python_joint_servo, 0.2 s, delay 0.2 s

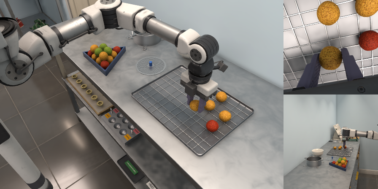R joints 0 94 93 93 87 87 96, 622 -394 904, 1 0 -100, -15 -99 0, 38. Torso joints 640. Base. Camera 116 -661 1495, 50 52 -69, 68 -73 -6
arm.servo_j([-0.007, 1.637, 1.616, 1.622, 1.516, 1.523, 1.679])
arm.gripper.move(0.038)
torso.move(0.640)
base.move(0.000, 0.000, 0.000)

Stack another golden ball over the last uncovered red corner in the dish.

arm.servo_j([-0.243, 1.683, 1.560, 1.808, 1.465, 1.557, 1.726])
arm.gripper.move(0.034)
